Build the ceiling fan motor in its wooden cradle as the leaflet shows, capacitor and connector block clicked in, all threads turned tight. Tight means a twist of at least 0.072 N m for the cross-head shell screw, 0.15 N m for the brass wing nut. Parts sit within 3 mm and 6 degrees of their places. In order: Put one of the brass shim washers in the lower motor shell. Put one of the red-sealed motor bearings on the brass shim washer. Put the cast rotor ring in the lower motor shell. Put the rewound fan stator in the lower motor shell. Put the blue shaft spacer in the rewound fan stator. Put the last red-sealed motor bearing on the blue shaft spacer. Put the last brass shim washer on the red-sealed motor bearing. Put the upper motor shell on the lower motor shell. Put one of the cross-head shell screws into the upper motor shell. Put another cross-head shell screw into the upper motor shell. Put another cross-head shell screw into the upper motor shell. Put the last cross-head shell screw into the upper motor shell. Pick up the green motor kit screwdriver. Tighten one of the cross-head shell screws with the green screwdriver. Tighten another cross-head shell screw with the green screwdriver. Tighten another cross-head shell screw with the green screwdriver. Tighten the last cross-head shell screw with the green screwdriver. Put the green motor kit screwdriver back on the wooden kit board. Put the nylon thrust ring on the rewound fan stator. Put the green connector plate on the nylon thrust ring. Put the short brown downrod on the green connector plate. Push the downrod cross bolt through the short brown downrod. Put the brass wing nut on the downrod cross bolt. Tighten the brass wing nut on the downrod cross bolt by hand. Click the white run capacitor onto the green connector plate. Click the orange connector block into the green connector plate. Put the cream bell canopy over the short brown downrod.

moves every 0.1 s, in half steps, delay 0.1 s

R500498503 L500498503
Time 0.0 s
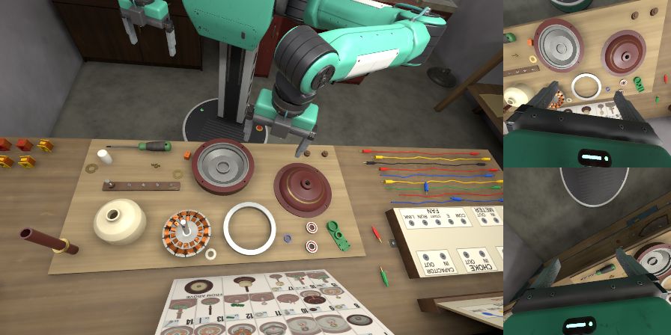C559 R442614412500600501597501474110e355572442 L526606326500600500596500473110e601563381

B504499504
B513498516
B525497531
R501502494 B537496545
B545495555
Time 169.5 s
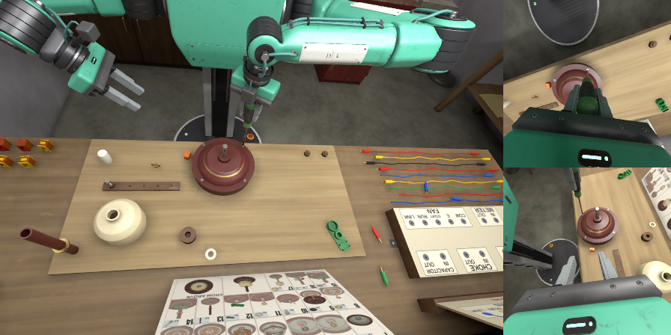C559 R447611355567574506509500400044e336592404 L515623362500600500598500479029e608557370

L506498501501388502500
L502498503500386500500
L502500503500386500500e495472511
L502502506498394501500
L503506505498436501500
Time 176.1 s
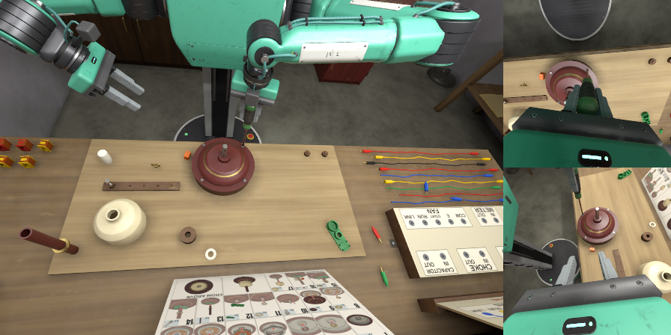C559 R447611355567574506509500400044e336592404 L515625363500600499592500462029e607557370

L501504502500616500500e504528492
L501504502500616500500
L502504506497616500500
L502504506497618500500e503526493
L501504504499616498500
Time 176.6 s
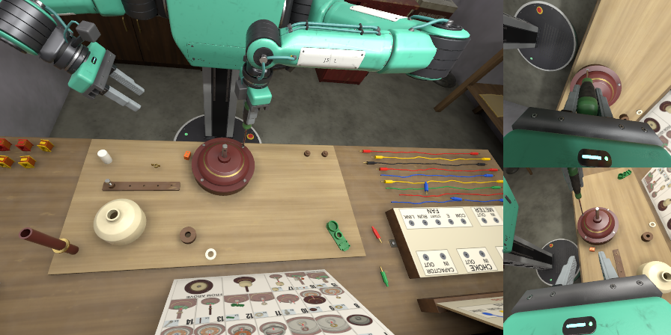C559 R447611355567574506509500400044e336592404 L515625363500600500511500401029e608563368

L501504504499616498500
L504504502500616500500
L504504502500616500500e509528496
L505504504498616501500
L505504504498616501500e506526498
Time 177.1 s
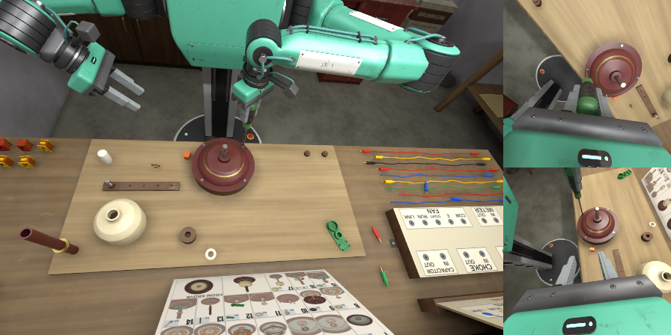C559 R447611355567574506509500400044e336592404 L515625364500600500419500442029e608570367

L503504500500616500500
L504504499500616500500e503522498
L506504501498616501500
L504502502498608501500
L504496502498564501500
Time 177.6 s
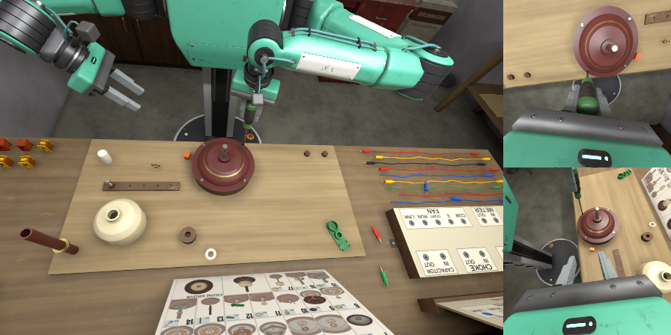C559 R447611355567574506509500400044e336593404 L516625364500600500409500542029e609575366

L501490502500508500500
L500488503500450500500e500480503
L498492504500406500500e500476503
L502498503501386502500e499480506
L501498502501382502500
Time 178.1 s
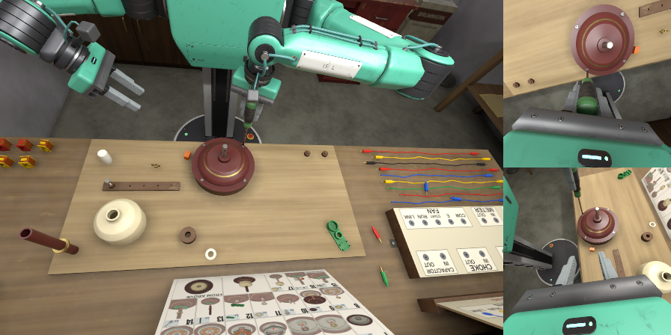C559 R447611355567574506509500400044e336592404 L516623364500600500401500513029e609571367

L498498504500380500500
L497498502500382500500e494476502
L500498500501382502500
L502498499501380502500e500474507
L503498500501382502500
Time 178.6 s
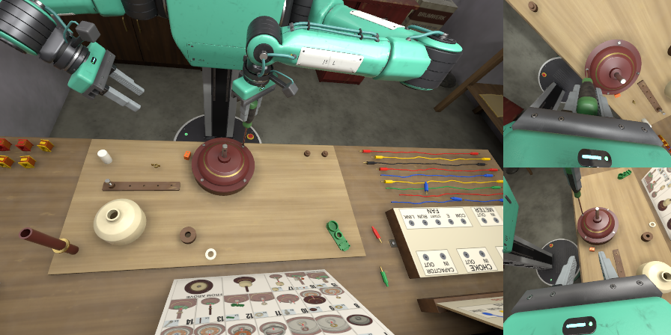C559 R447611355567574506509500400044e336592404 L515623363500600500444500417029e608565368

L500498503500384500500
L500498503500382500500e495474506
L502498499501382502500
L502500499501382502500e499474508
L503502500501388502500
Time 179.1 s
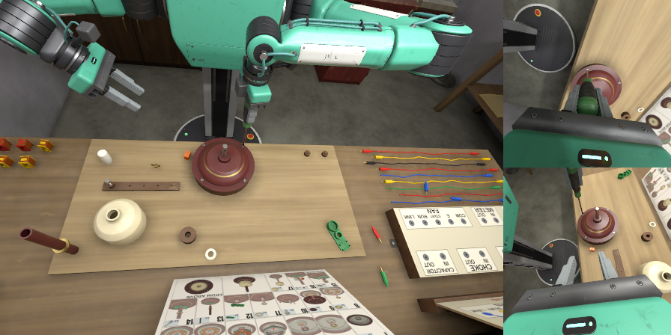C559 R447611355567574506509500400044e336593404 L515623363500600500548500412029e607558370

L501500502500430500500
L501498502500474500500
L501498502
hold
L502500503
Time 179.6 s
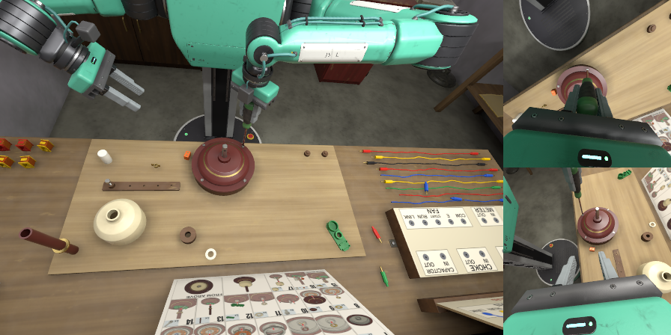C559 R447611355567574506509500400044e336592404 L515624363500600500580500440029e607556370

L501504502500504500500
L501510502500514500500
L501508502500550500500e504514495
L503504505498586501500e505520497
L503504505498604501500
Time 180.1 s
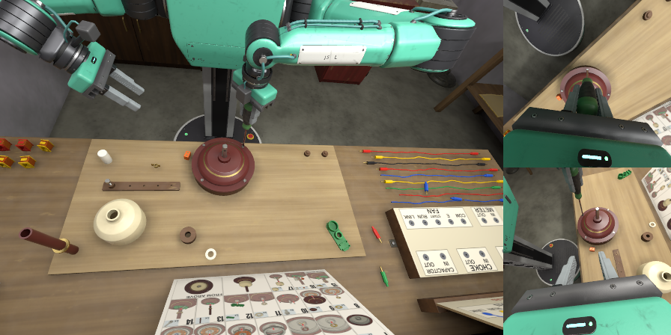C559 R447611355567574506509500400044e336592404 L515625363500600500554500416029e607559370

L502504503500608500500
L501504504499608498500e501524492
L501504504499608498500
L502504506497608500500
L504504502500610500500e504526495
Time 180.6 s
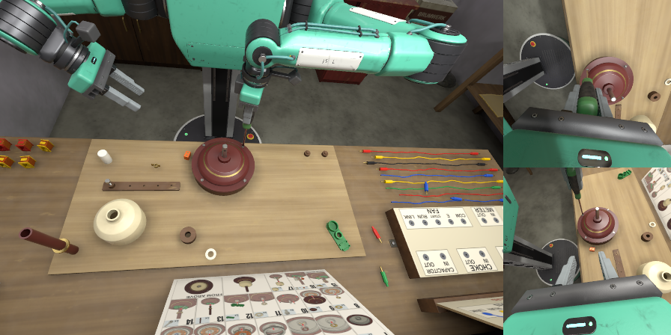C559 R447611355567574506509500400044e336593404 L515625364500600500460500409029e608565368

L504504502500608500500
L504504502500608500500
L505504504498608501500e506524498
L505504504498608501500
L507504503498610501500
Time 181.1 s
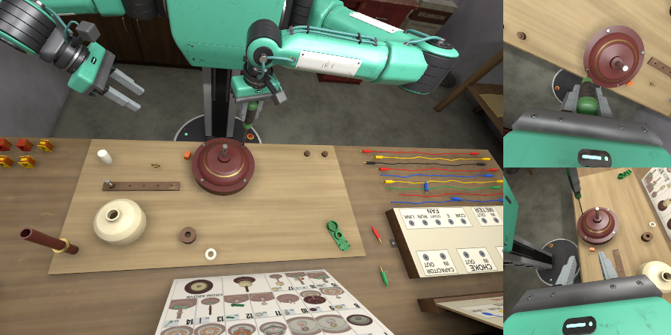C559 R447611355567574506509500400044e336592404 L516625364500600500401500485029e608571367

L504504499500608500500e503522498
L504504499500608500500
L501504502499608498500
L502504503497610500500e500518497
L503498500501474502500
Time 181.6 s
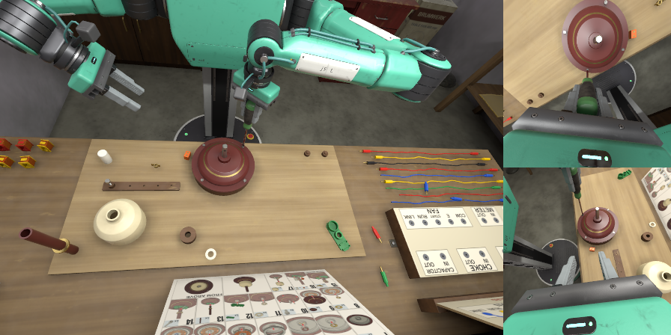C559 R447611355567574506509500400044e336593404 L516625364500600500426501567029e608575366

hold
hold
hold
hold
L501498504497504500500
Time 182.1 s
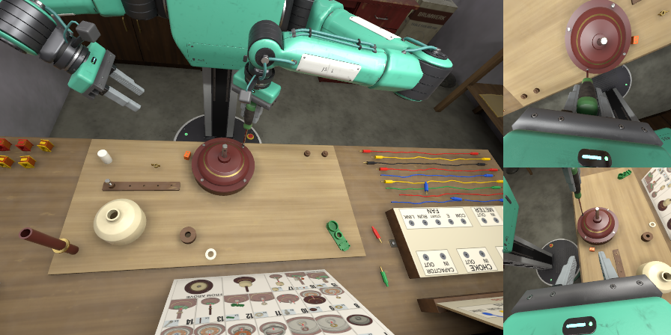C559 R447611355567574506509500400044e336593404 L516625363500600501414499550029e609574366

L501498504497508500500
L500492503499508498500
L501486502500496500500
L504484499500454500500
L510488500498412501500
